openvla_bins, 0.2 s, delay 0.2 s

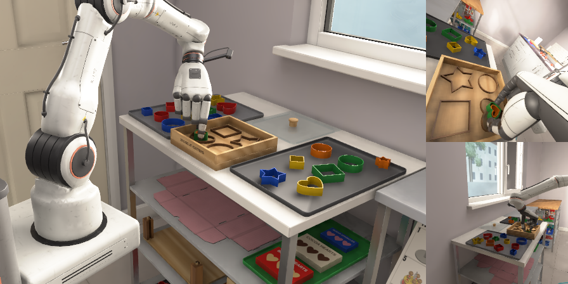R -38 -37 1337, -3 93 37, 7 38 -92, 21, tips 21 38 176, 22 96 178, 9 64 91, -14 60 81, -31 59 74. Base. Camera 1391, 3 -92 -39

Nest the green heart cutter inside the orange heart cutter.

128 128 128 128 128 128 41 127 126 128 128 131 128 128 128 129 128 128 128 128 128 129 128 128 128
